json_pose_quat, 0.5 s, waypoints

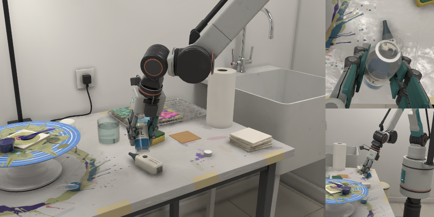R 529 448 121, 34 2 -94, -22 -97 -10, 40. Camera -336 911 534, 80 -50 -32, -53 -85 0
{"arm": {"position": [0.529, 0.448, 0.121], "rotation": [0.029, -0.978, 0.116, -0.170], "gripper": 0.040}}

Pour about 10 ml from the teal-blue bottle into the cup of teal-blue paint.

{"arm": {"position": [0.492, 0.577, 0.090], "rotation": [0.170, -0.984, -0.046, 0.034], "gripper": 0.038}}
